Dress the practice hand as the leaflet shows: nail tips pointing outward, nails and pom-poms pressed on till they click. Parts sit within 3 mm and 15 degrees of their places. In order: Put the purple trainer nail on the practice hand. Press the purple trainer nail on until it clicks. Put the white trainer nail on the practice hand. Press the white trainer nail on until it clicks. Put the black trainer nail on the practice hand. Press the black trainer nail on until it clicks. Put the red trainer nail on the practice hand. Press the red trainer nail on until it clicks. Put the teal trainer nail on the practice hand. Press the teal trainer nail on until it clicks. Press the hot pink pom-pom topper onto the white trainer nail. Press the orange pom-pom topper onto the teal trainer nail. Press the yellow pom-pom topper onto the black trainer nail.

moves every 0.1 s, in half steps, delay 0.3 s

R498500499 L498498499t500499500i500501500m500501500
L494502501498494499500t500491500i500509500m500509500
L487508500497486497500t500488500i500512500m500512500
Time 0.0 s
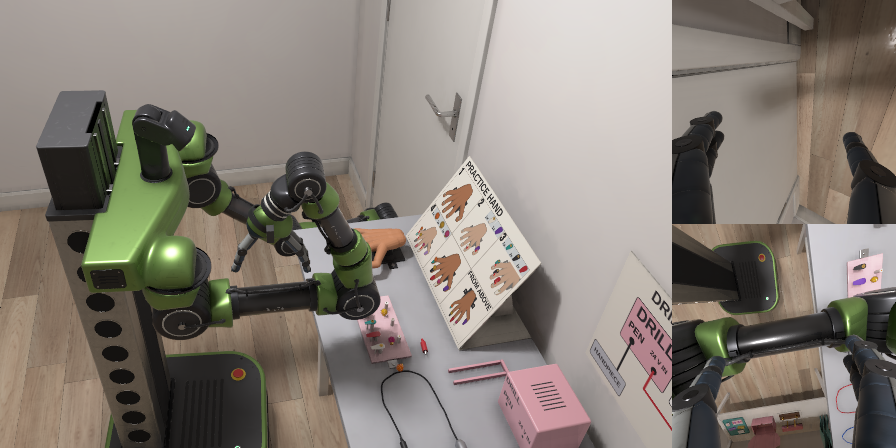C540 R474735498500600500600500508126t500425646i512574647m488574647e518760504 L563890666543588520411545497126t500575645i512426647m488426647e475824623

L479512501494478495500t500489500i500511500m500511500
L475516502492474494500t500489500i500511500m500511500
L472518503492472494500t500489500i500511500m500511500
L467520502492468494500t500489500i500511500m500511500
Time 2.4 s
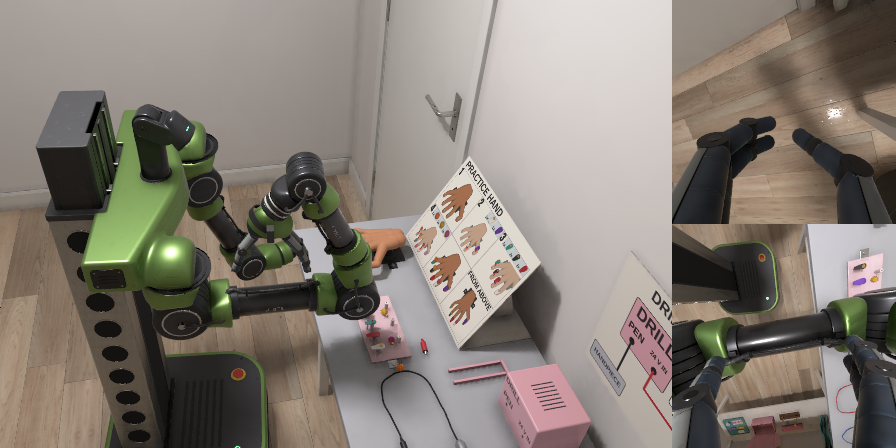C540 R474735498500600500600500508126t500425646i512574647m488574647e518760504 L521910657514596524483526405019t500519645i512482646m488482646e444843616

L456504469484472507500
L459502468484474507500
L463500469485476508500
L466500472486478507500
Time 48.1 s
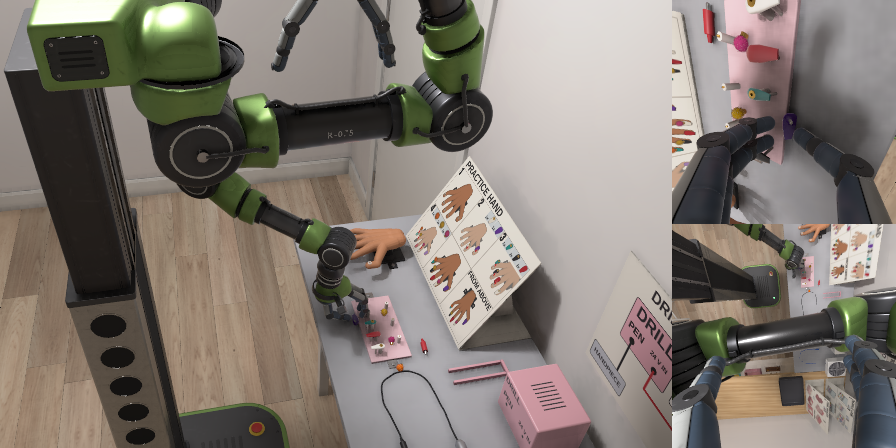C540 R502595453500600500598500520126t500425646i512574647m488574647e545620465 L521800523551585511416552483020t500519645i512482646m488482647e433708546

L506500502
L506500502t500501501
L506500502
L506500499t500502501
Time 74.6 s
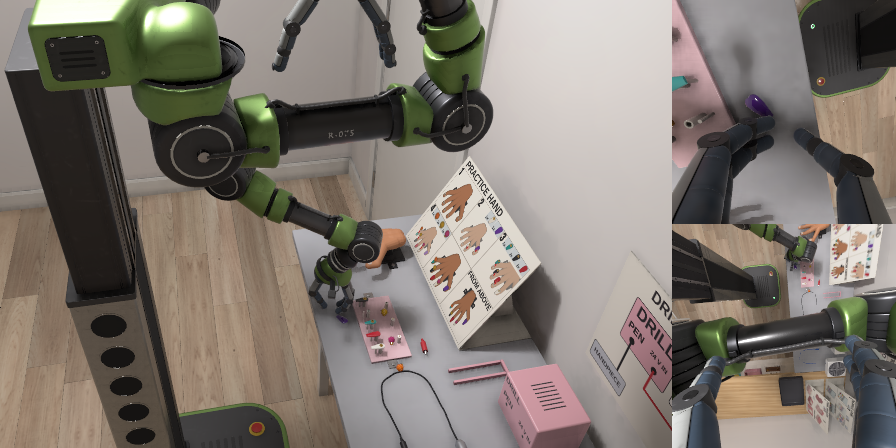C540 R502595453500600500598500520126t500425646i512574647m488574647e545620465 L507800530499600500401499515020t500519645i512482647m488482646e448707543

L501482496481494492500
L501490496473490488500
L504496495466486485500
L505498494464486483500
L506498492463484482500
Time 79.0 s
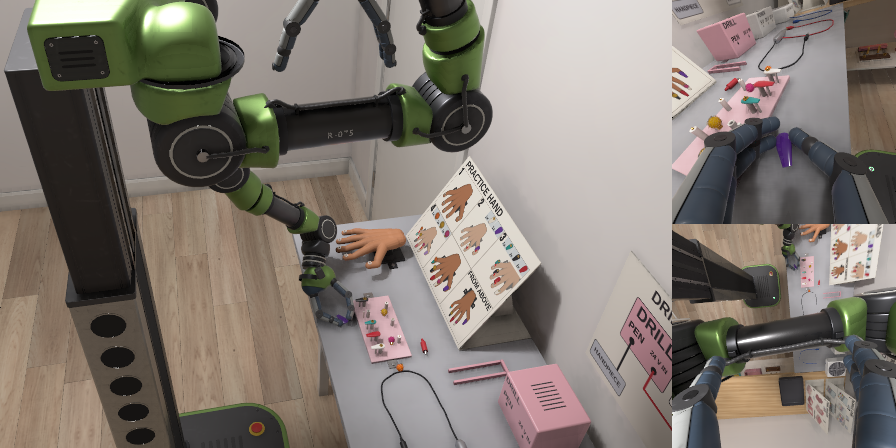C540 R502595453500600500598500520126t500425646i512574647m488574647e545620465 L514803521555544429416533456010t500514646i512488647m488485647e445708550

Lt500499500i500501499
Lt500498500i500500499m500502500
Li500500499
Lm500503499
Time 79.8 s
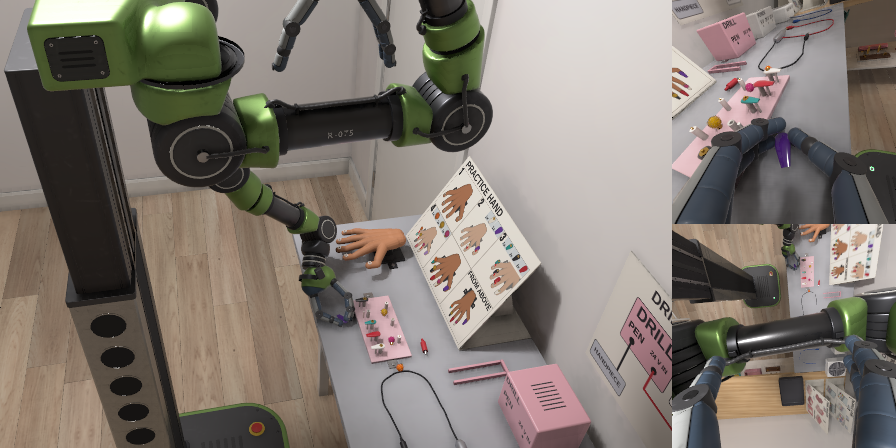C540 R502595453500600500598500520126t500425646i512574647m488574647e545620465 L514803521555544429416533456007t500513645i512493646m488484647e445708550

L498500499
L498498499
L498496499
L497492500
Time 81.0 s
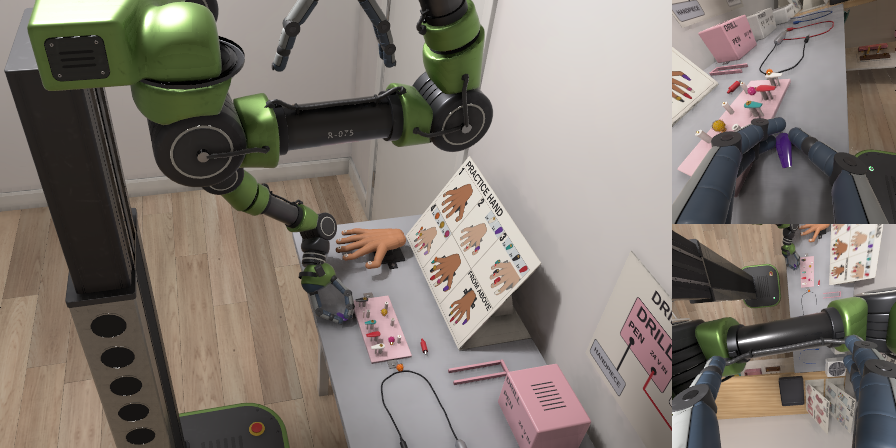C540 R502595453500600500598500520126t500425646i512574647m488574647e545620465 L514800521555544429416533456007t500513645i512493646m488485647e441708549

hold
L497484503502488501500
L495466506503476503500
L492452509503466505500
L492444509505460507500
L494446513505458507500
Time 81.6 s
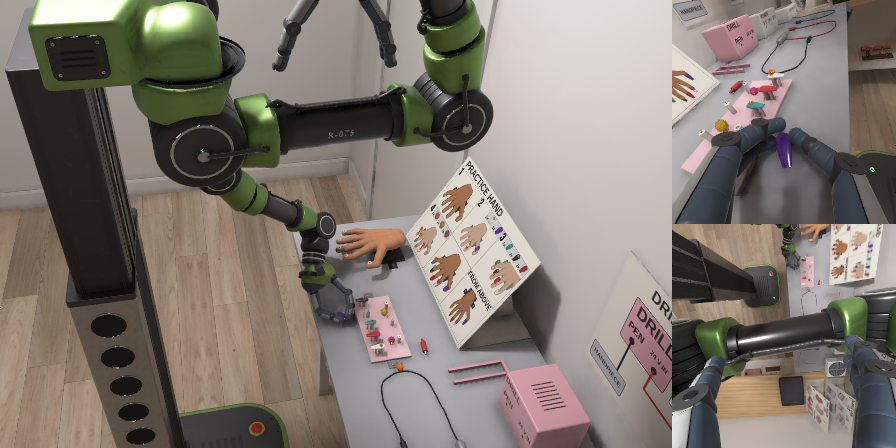C540 R502595453500600500598500520126t500425646i512574647m488574647e545620465 L515799522557545431418533453007t500513645i512493646m488485647e440708549

L497450519505458507500
L503458528503458505500
L506466536503458505500
L510476545505458507500
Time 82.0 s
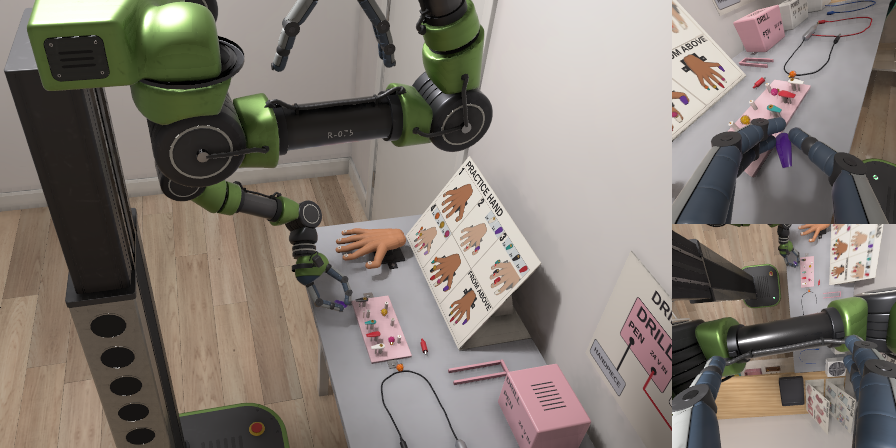C540 R501595453500600500598500520126t500425646i512574647m488574647e545620465 L514790524569550448429531436007t500513645i512493646m488485647e422708543

L513484553506458505500
L517490558506458505500
L517494561506458505500
L517494561505458507500
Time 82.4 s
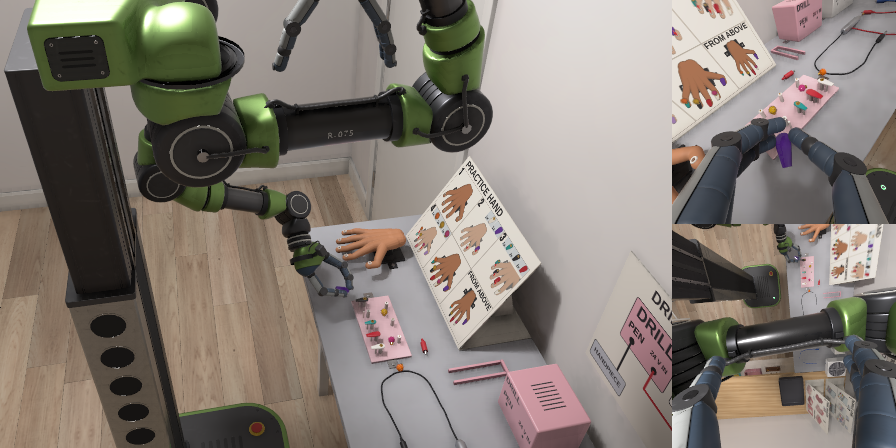C540 R502595453500600500598500520126t500425646i512574647m488574647e545620465 L516785531578554468446531421007t500513645i512493646m488485647e412706539

L517494561505456507500
L518494559505456507500
L520494561508458506500
L519498555506464505500
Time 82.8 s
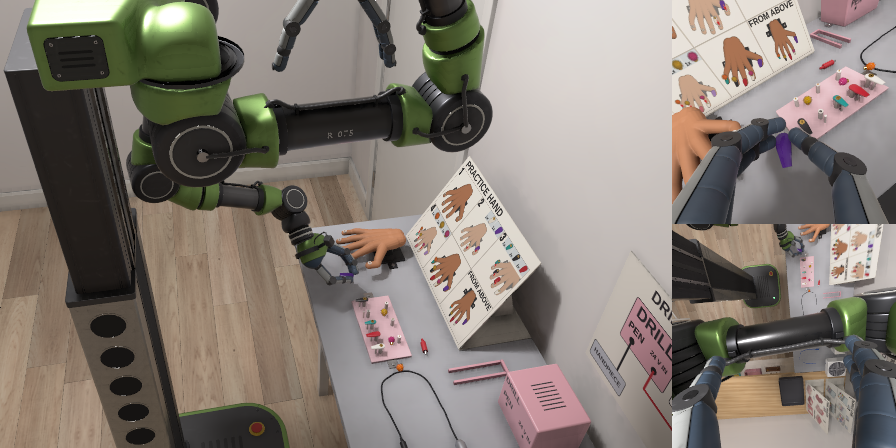C540 R502595453500600500598500520126t500425646i512574647m488574647e545620465 L519784544581559493469532410007t500513645i512493646m488485647e408705537

L517502551505470504500
L518508544503478503500
L518510538503484503500
L511508525
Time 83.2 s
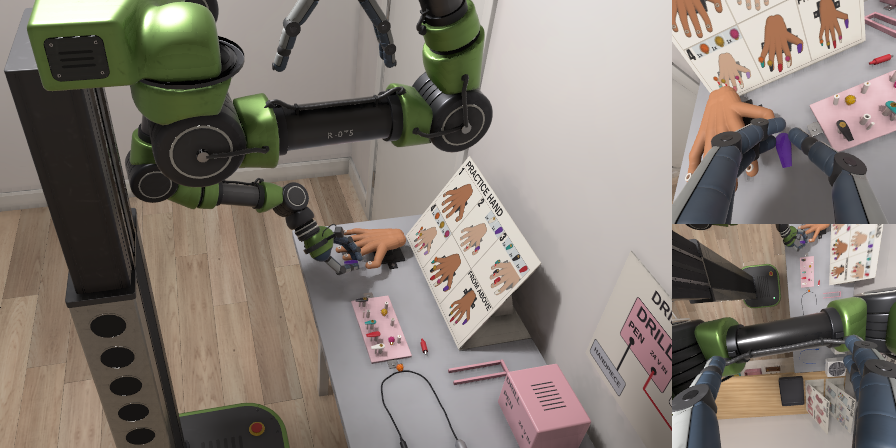C540 R502595453500600500598500520126t500425646i512574647m488574647e545620465 L523784554578561512487534407007t500513645i512493646m488485647e408705537

L505502512502496501500
hold
hold
hold
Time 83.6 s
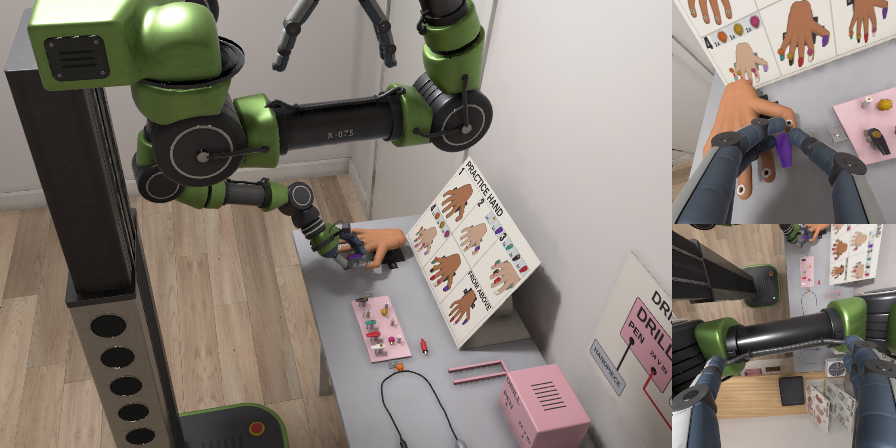C540 R502595453500600500598500520126t500425646i512574647m488574647e545620465 L525785560576562520496535406007t500513645i512493646m488485647e412706538

hold
hold
hold
L497500500
L504500498
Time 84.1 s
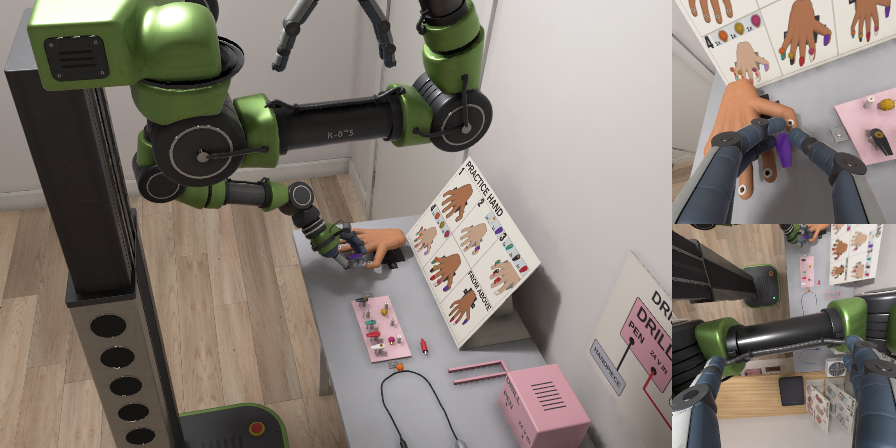C540 R502595453500600500598500520126t500425646i512574647m488574647e545620465 L525785560575563520496535406007t500513645i512493646m488485647e412706538

L517502496504500501500
L529504493509500502500
L536504494509500502500
L532506493509500502500
L522508495
L511510496
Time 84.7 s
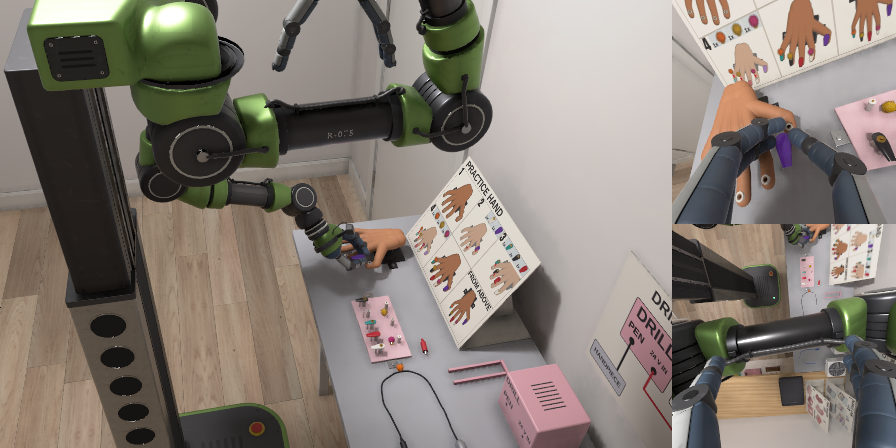C540 R502595453500600500598500520126t500425646i512574647m488574647e545620465 L528786560575563521495537407007t500513645i512493646m488485647e413706540

hold
L498504499
L497502500
L497504500
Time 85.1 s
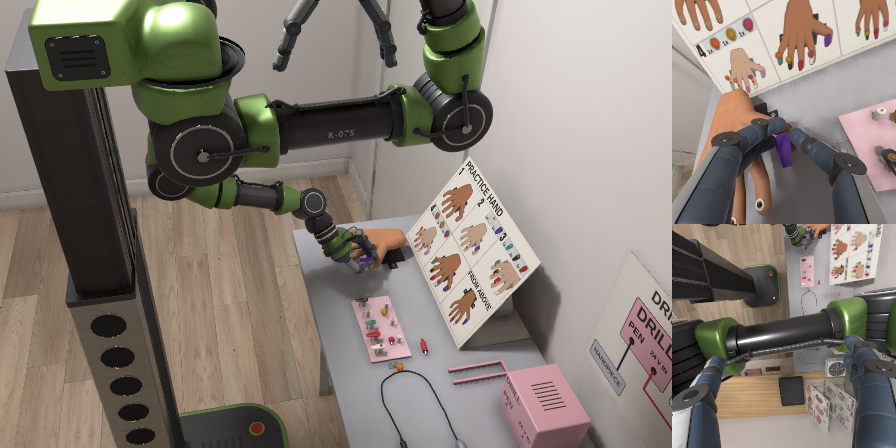C540 R502595453500600500598500520126t500425646i512574647m488574647e545620465 L533788559574562524495541409007t500513645i512493646m488485647e417707542

hold
L500502500
hold
L498500499
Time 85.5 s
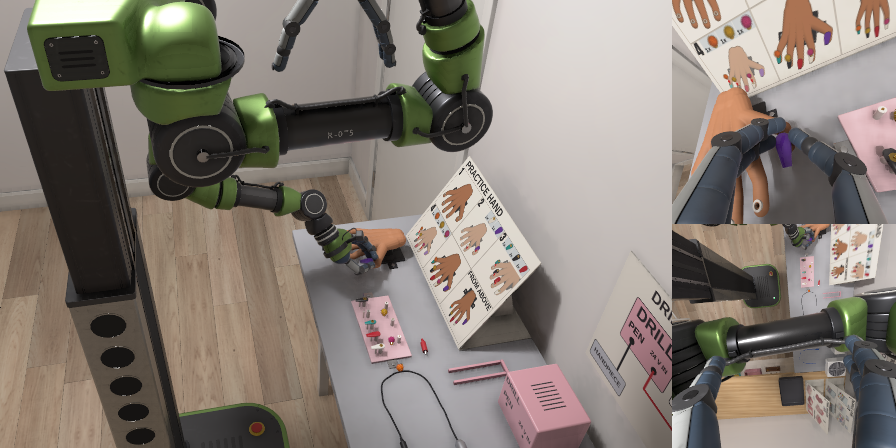C540 R502595453500600500598500520126t500425646i512574647m488574647e545620465 L533788559574563524495541409007t500513645i512493646m488485647e417707542

hold
hold
hold
L497500500
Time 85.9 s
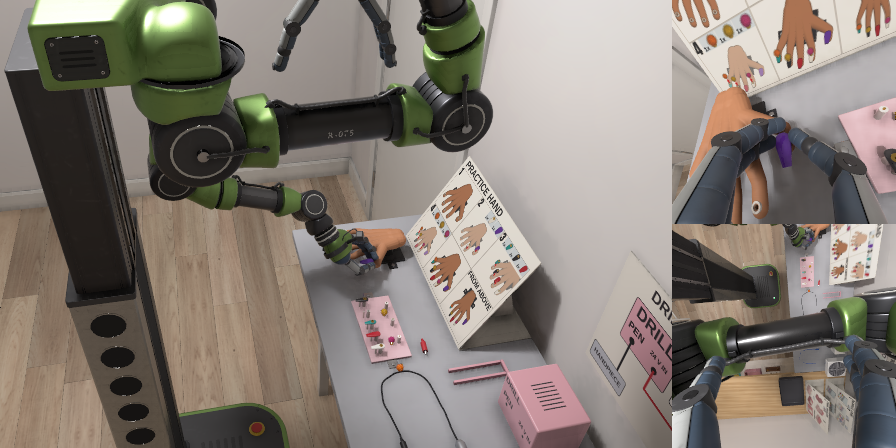C540 R502595453500600500598500520126t500425646i512574647m488574647e545620465 L533789559574562524495541409007t500513645i512493646m488485647e418707542

L497502500
L497504500
L498504499
L498504499
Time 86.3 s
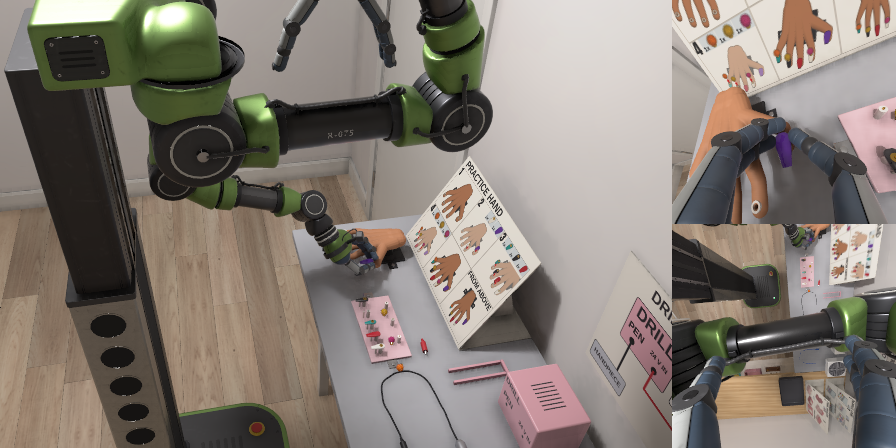C540 R502595453500600500598500520126t500425646i512574647m488574647e545620465 L533789559574562524495541409007t500513645i512493646m488485647e418707542

hold
L497502500
hold
hold
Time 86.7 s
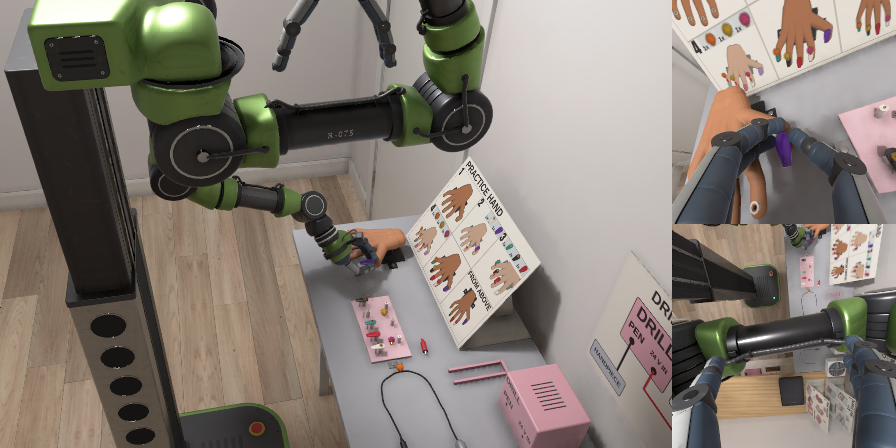C540 R502595453500600500598500520126t500425646i512574647m488574647e545620465 L533789559574562524495541409007t500513645i512493646m488485647e418707542

hold
hold
Lm500503499
Lm500501500
L497498500t500501500i500499500m500499500
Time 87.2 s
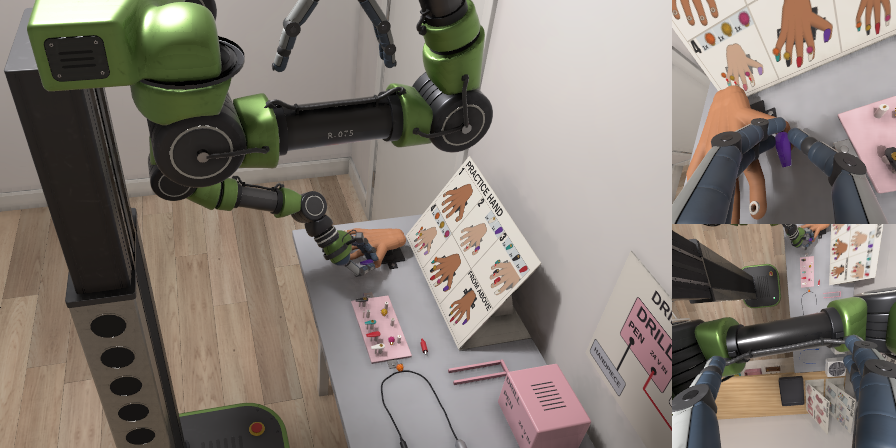C540 R502595453500600500598500520126t500425646i512574647m488574647e545620465 L533790559575562524495541409007t500513645i512493646m488485647e418707542

Lt500503500i500497500m500498500
Lt500504500i500496500m500497500
L500500500t500504500i500495500m500496500
Li500497500m500498500
Li500494500m500501499
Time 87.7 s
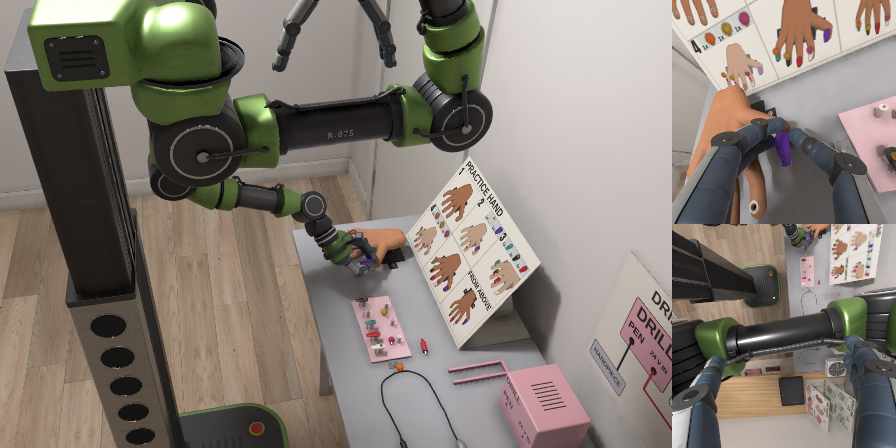C540 R502595453500600500598500520126t500425646i512574647m488574647e545620465 L533789559574563524495541409009t500514645i512493646m488483647e418707542

L498496499i500494500
L498486499i500495501
L497476500499498502500m500501500
L497476500495494509500
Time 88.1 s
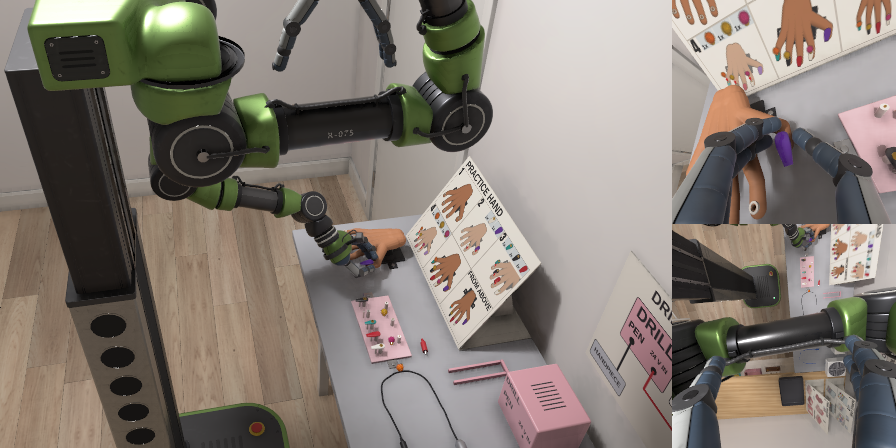C540 R502595453500600500598500520126t500425646i512574647m488574647e545620465 L533790559574563524495541409016t500518645i512488646m488481647e418707542

L498482499493490518500
L501490498488486527500
L501492498484482531500
L503492500482480534500
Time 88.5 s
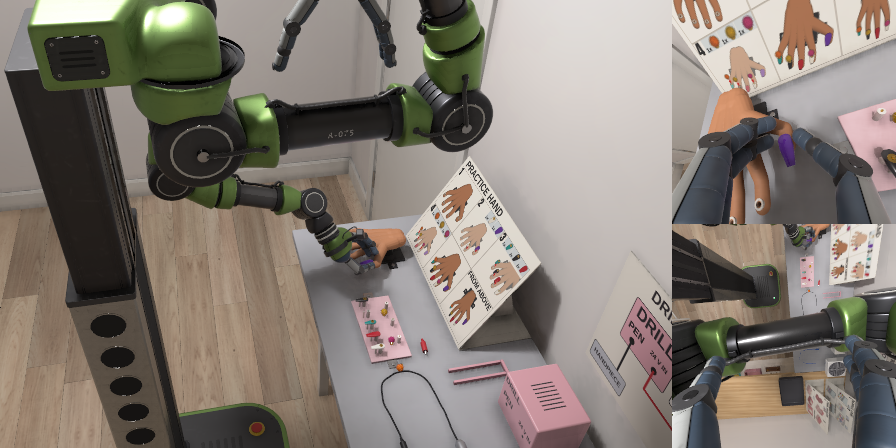C540 R502595453500600500598500520126t500425646i512574647m488574647e545620465 L533787559573564524495540408018t500518645i512483646m488482646e417707542

L501492498482480537500
L501492498482480537500
L500492500482480537500
L500492500481480536500
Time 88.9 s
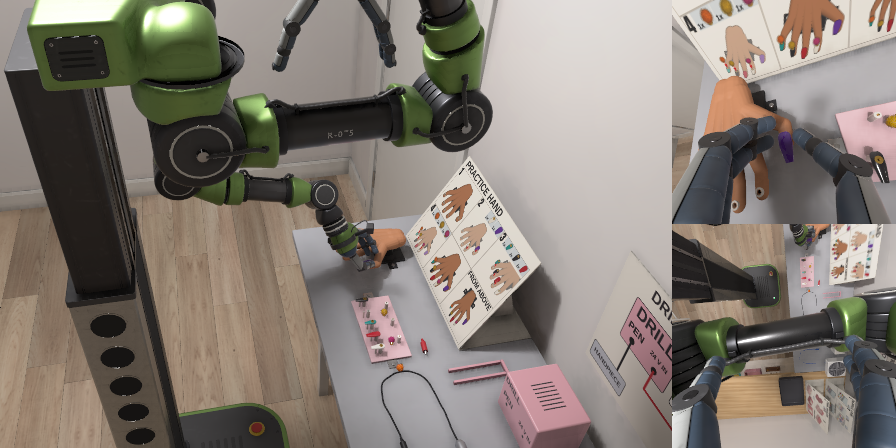C540 R502595453500600500598500520126t500425646i512574647m488574647e545620465 L533786559558578524498531405018t500518645i512483647m488482646e421708543

L502492501481480536500
L500494500481480539500
L503494500482480537500
L501494498482480537500
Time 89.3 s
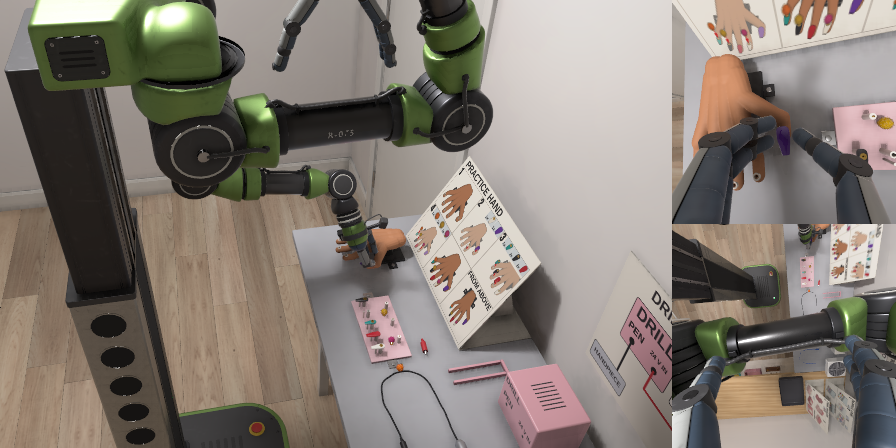C540 R502595453500600500598500520126t500425646i512574647m488574647e545620465 L533785559534592520506519402018t500518645i512483647m488482646e432708546

L501494498482480537500
L500494500481480536500
L502494501481480536500
L502494501481480536500
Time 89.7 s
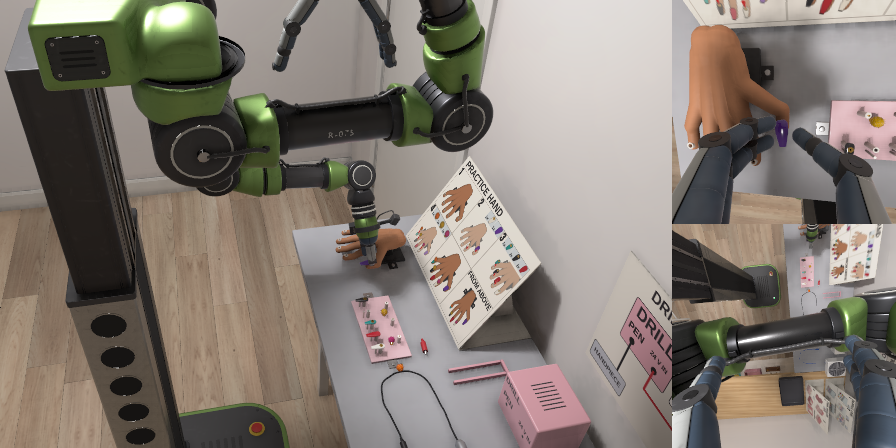C540 R502595453500600500598500520126t500425646i512574647m488574647e545620465 L533784558513598513513511401018t500518645i512483647m488482646e441708548

L502494501482482537500
L500494500484484531500
L499494502488488524500
L497496500493492515500
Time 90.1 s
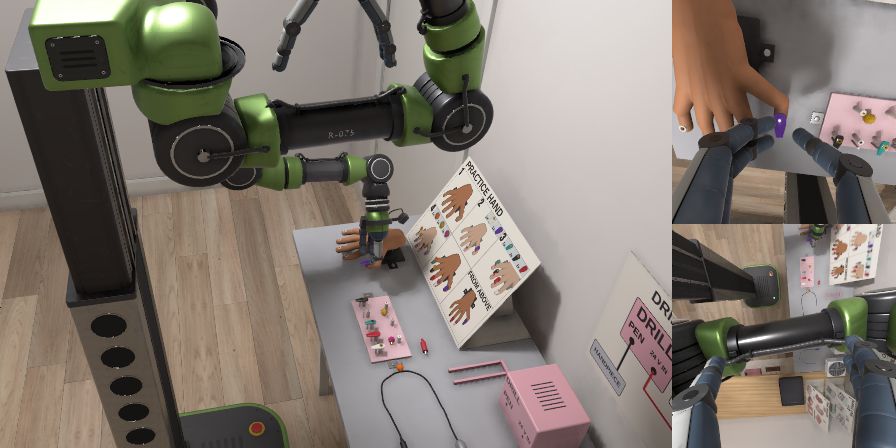C540 R502595453500600500598500520126t500425646i512574647m488574647e545620465 L532784558490599501524503403018t500518645i512483647m488482646e453706552

hold
hold
hold
hold
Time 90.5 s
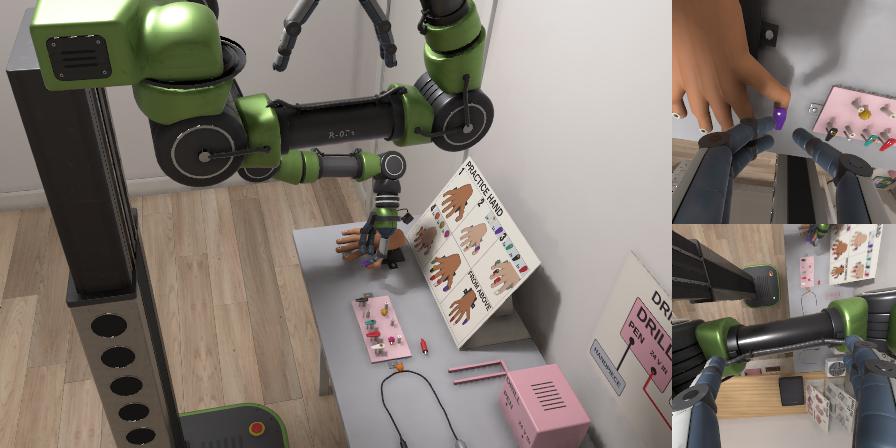C540 R502595453500600500598500520126t500425646i512574647m488574647e545620465 L532783558474596491532500405018t500518645i512483647m488482646e462703555

hold
hold
hold
L496504489
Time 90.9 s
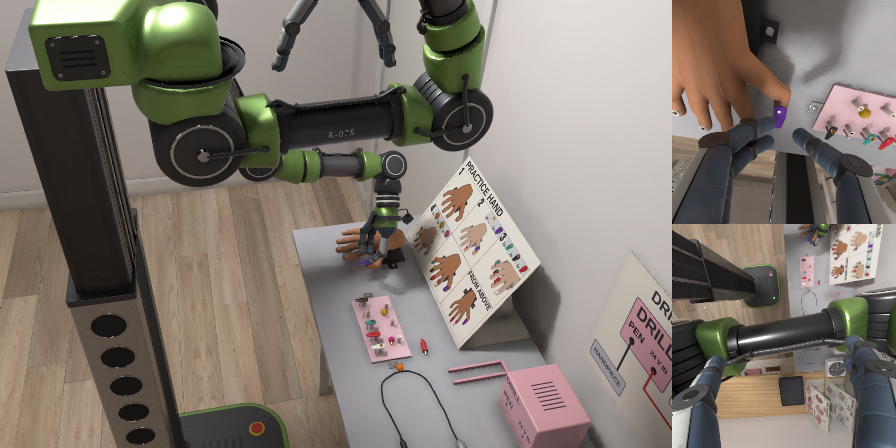C540 R502595453500600500598500520126t500425646i512574647m488574647e545620465 L532783558473596491532500405018t500518645i512483647m488482646e462703555

L491510480
L491514480
L493514489
L497514497
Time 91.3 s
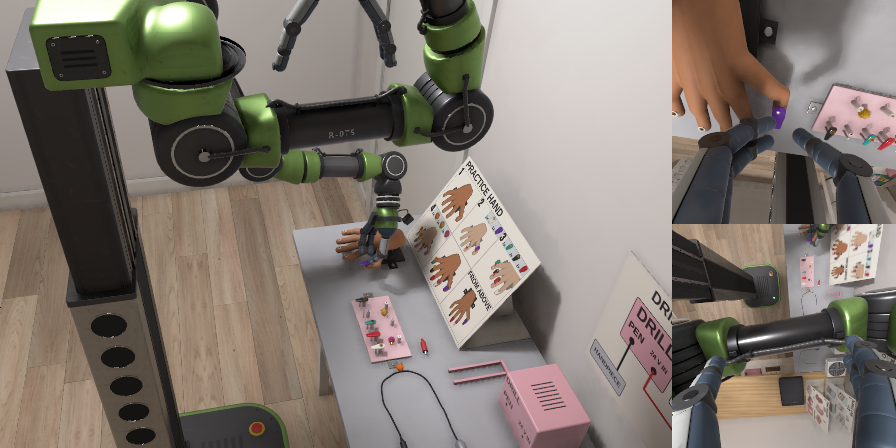C540 R502595453500600500598500520126t500425646i512574647m488574647e545620465 L532783557473596491532500405018t500518645i512483647m488482646e462703555

L498516499
L498516499
L498518499
L498520499i500499501
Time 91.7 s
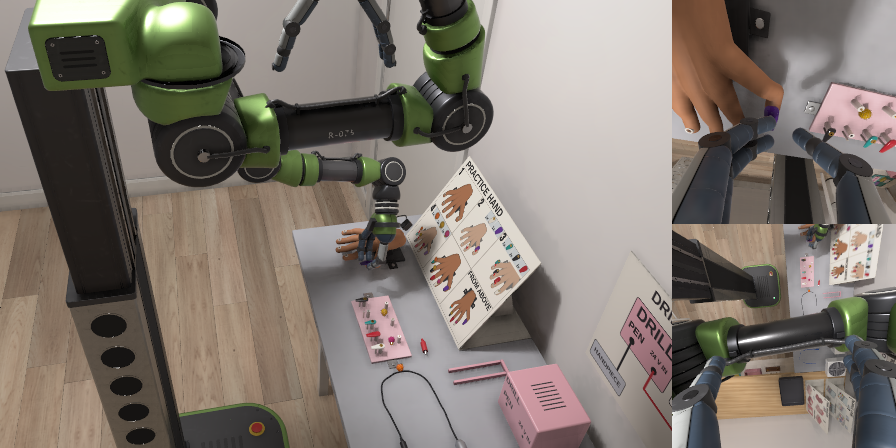C540 R502595453500600500598500520126t500425646i512574647m488574647e545620465 L531786555473596491532500405018t500518645i512483646m488482646e462703555

L498520499i500499502
L500520497i500498503
Li500498504
hold
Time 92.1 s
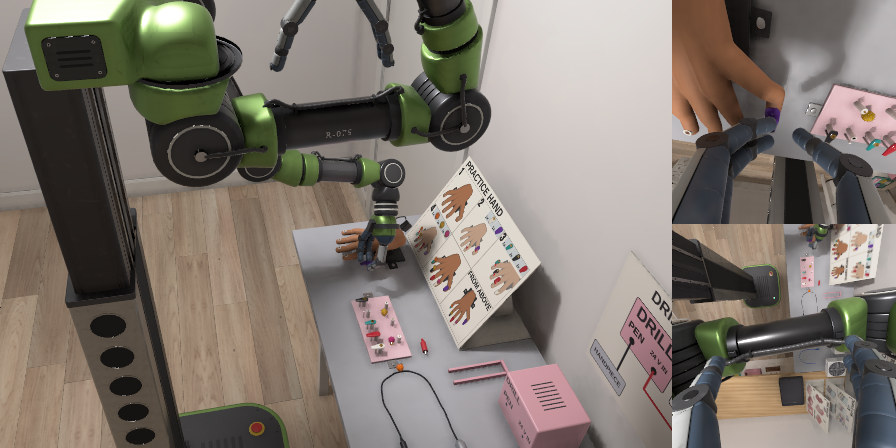C540 R501595453500600500598500520126t500425646i512574647m488574647e545620465 L531787556474596492532501405018t500518645i512484644m488482646e463703555

Li500497505
hold
L500516497i500497506
L500502497i500496506
L499488494i500496506
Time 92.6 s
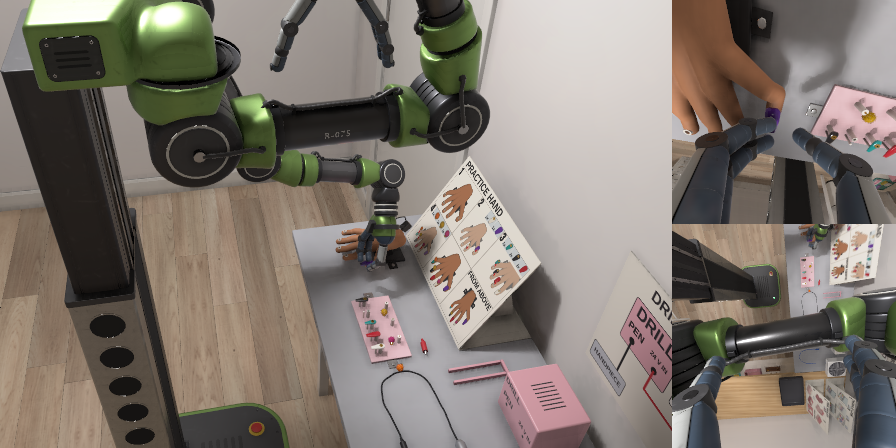C540 R501595453500600500598500520126t500425646i512574647m488574647e545621465 L531787556474596492533502406018t500518645i512484644m488482646e463703555

L499478479497502497500
L499470457498502496500
L497472425502502491500i500500499
L498480397506502487500i500502497
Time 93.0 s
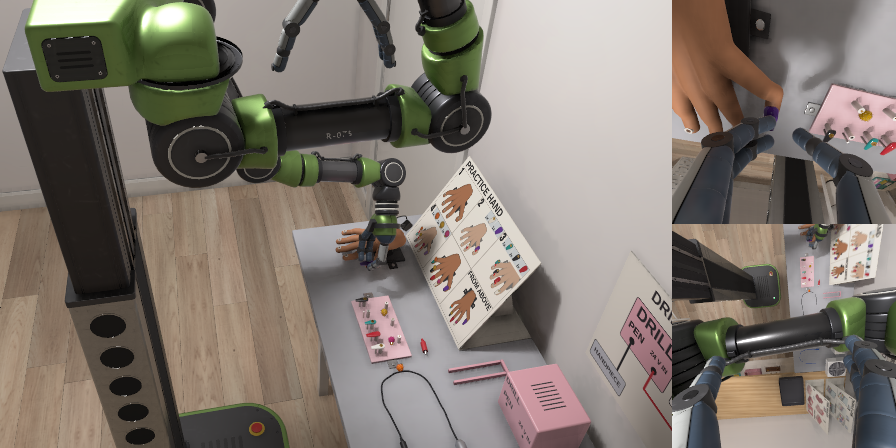C540 R502595453500600500598500520126t500425646i512574647m488574647e545621464 L532786555474596492532501405019t500518645i512482649m488482646e462703554

L497492378508502484500i500502497
L501496371508502484500
L504500370507502482500i500501499
L505500372507502482500
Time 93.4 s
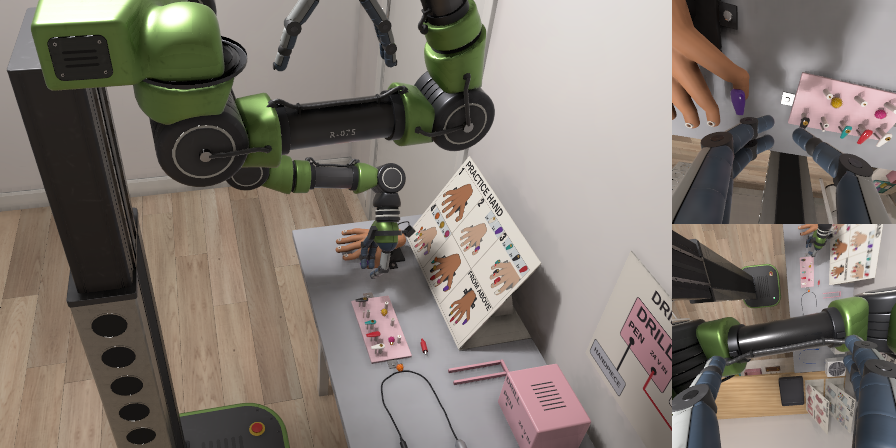C540 R502595454500600500598500520126t500425646i512574647m488574647e545620465 L532782542479598495531501405019t500518645i512482648m488482646e456706550

L504502373507502482500
L502504376507502482500
L501514389504502485500
L500528409503502490500
